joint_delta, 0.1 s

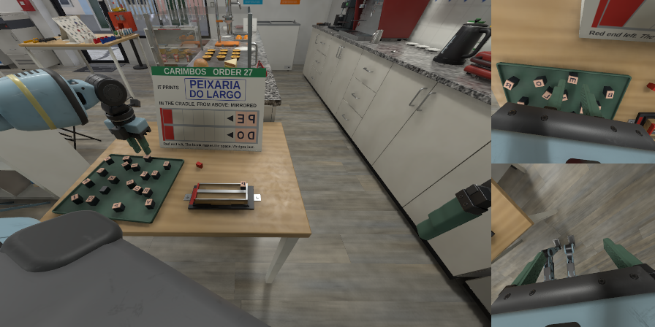R joints 138 52 -80 123 -68 104 -106, 400 -220 215, 0 0 -100, 0 -100 0, 110. L joints -25 101 51 92 96 -83 22, 466 547 62, 1 0 -100, 19 -98 0, 30. Torso joints 337. Base. Camera 211 33 440, 64 29 -71, 41 -91 0

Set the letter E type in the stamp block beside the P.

L494500496499499509498500 B500500500
